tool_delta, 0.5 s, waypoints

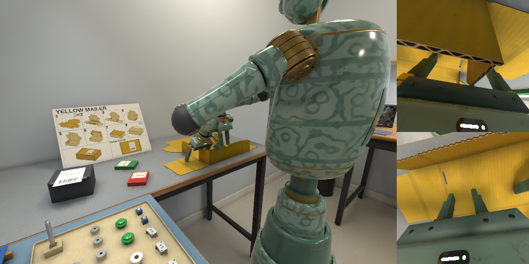R 146 324 984, 13 98 -18, -77 -1 -63, 38. L -14 356 876, -28 90 35, -78 0 -63, 110. Base. Camera 374, 0 25 97, 100 1 0

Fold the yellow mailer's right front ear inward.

R546395512493466499469 L508500508500500500501 B500500500
